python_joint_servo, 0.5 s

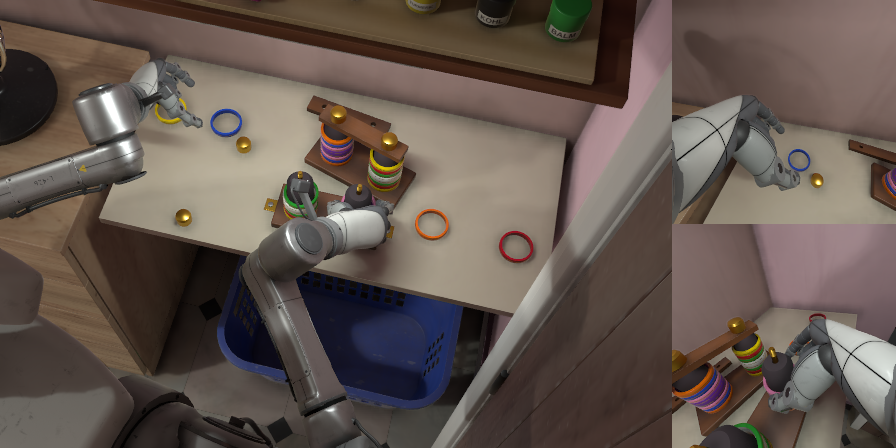R joints 14 20 -43 105 -26 -82 130, 624 -159 82, 62 31 -72, 42 -91 -3, 39, tips 12 10 134, 16 83 136, 7 47 76, -11 44 68. L joints 21 31 -38 115 -1 -81 105, 645 176 143, 37 -42 -82, -74 -67 1, 45, tips 12 -9 134, 16 -93 135, 7 -47 80, -11 -43 71. Torso joints 861. Base. Camera 13 -385 1287, 41 18 -89, 44 -90 2
right.servo_j([0.250, 0.342, -0.750, 1.840, -0.459, -1.437, 2.268])
right.gripper.move(0.039)
right.move_thumb(0.012, 0.010, 0.134)
right.move_index(0.016, 0.083, 0.136)
right.move_middle(0.007, 0.047, 0.076)
right.move_ring(-0.011, 0.044, 0.068)
left.servo_j([0.373, 0.537, -0.667, 2.010, -0.020, -1.406, 1.831])
left.gripper.move(0.045)
left.move_thumb(0.012, -0.009, 0.134)
left.move_index(0.016, -0.093, 0.135)
left.move_middle(0.007, -0.047, 0.080)
left.move_ring(-0.011, -0.043, 0.071)
torso.move(0.861)
base.move(0.000, 0.000, 0.000)

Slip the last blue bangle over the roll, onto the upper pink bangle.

right.servo_j([0.193, 0.388, -0.714, 1.966, -0.467, -1.502, 2.241])
right.gripper.move(0.048)
right.move_thumb(0.011, 0.006, 0.134)
right.move_index(0.016, 0.093, 0.136)
right.move_middle(0.007, 0.047, 0.078)
right.move_ring(-0.011, 0.044, 0.070)
left.servo_j([0.405, 0.434, -0.713, 1.655, -0.108, -1.178, 1.906])
left.move_index(0.016, -0.092, 0.135)
